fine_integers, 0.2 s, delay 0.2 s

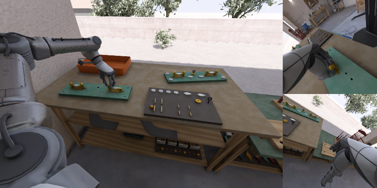R 501 -450 255, 0 0 -100, 100 0 0, 104, tips 9 -10 133, 25 112 135, 7 113 135, -11 113 131. L 557 530 67, -1 1 -100, -10 99 1, 21, tips 15 -30 134, 26 -67 136, 7 -68 135, -11 -47 60. Base. Head 29 39. Camera 129 43 482, 68 38 -63, 49 -87 0
50137,-45038,25460,-22202,-22192,15,10370,876,-996,13307,2490,11225,13492,653,11268,13534,-1139,11308,13134,55663,52980,6704,1599,-31293,-134,2072,1519,-3023,13441,2578,-6660,13585,703,-6770,13549,-1069,-4677,6026,0,0,0,5133,6742

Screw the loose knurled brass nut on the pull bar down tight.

50091,-45054,25475,-22211,-22188,2,10370,877,-993,13308,2491,11222,13493,655,11266,13535,-1140,11305,13136,55519,53039,6654,13566,-28285,-176,2322,1499,-3101,13441,2578,-6950,13586,703,-6991,13545,-1066,-4498,6731,-3,8,0,5107,6748
